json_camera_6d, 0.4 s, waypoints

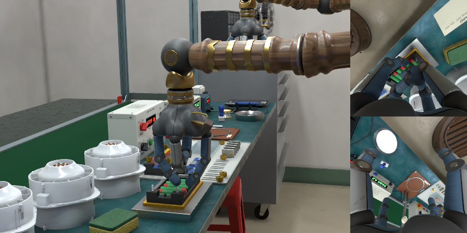R 298 -227 1976, 3 98 19, -32 18 -93, 195, tips 0 -110 179, 109 0 179, 0 109 179, -109 0 179. L 18 145 1109, 3 98 19, -27 19 -95, 0, tips 0 -16 152, 15 0 179, 0 25 112, -14 0 179. Base. Camera 426, -3 -98 -18
{"right": {"position": [0.298, -0.227, 1.976], "rotation": [0.948, 0.032, -0.317, -0.317, 0.185, -0.930], "gripper": 0.195, "thumb": [0.000, -0.110, 0.179], "index": [0.109, 0.000, 0.179], "middle": [0.000, 0.109, 0.179], "ring": [-0.109, 0.000, 0.179]}, "left": {"position": [0.018, 0.145, 1.109], "rotation": [0.964, 0.021, -0.267, -0.266, 0.190, -0.945], "gripper": 0.000, "thumb": [0.000, -0.016, 0.152], "index": [0.015, 0.000, 0.179], "middle": [0.000, 0.025, 0.112], "ring": [-0.014, 0.000, 0.179]}, "base": [0.000, 0.000, 0.000]}

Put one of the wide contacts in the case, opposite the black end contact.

{"right": {"position": [0.299, -0.227, 1.976], "rotation": [0.948, 0.033, -0.317, -0.317, 0.185, -0.930], "gripper": 0.195, "thumb": [0.000, -0.110, 0.179], "index": [0.109, 0.000, 0.179], "middle": [0.000, 0.109, 0.179], "ring": [-0.109, 0.000, 0.179]}, "left": {"position": [0.044, 0.105, 1.180], "rotation": [0.998, -0.017, -0.056, -0.052, 0.167, -0.985], "gripper": 0.000, "thumb": [0.000, -0.017, 0.152], "index": [0.015, 0.000, 0.178], "middle": [0.000, 0.026, 0.112], "ring": [-0.015, 0.000, 0.179]}, "base": [0.000, 0.000, 0.000]}
